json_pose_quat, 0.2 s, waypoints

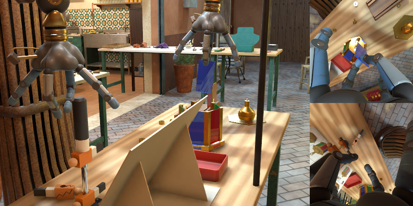R 416 -428 237, 0 0 -100, -25 97 0, 35, tips 0 -27 179, 146 0 157, 0 27 179, -146 0 158. L 632 132 304, -9 -1 -100, -17 98 1, 0, tips 0 9 178, 116 0 177, 0 -8 178, -116 0 177. Base. Camera 1033 -1124 474, -43 87 -24, 90 44 -2
{"right": {"position": [0.416, -0.428, 0.237], "rotation": [0.000, -0.127, 0.992, 0.000], "gripper": 0.035, "thumb": [0.000, -0.027, 0.179], "index": [0.146, 0.000, 0.157], "middle": [0.000, 0.027, 0.179], "ring": [-0.146, 0.000, 0.158]}, "left": {"position": [0.632, 0.132, 0.304], "rotation": [0.045, 0.087, -0.995, 0.001], "gripper": 0.000, "thumb": [0.000, 0.009, 0.178], "index": [0.116, 0.000, 0.177], "middle": [0.000, -0.008, 0.178], "ring": [-0.116, 0.000, 0.177]}, "base": [0.000, 0.000, 0.000]}

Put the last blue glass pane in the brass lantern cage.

{"right": {"position": [0.416, -0.428, 0.238], "gripper": 0.034, "index": [0.146, 0.000, 0.158], "middle": [0.000, 0.027, 0.178], "ring": [-0.146, 0.000, 0.157]}, "left": {"position": [0.637, 0.125, 0.293], "rotation": [0.042, 0.069, -0.997, 0.003], "thumb": [0.000, -0.013, 0.163], "index": [0.117, 0.000, 0.177], "middle": [0.000, 0.024, 0.152]}}
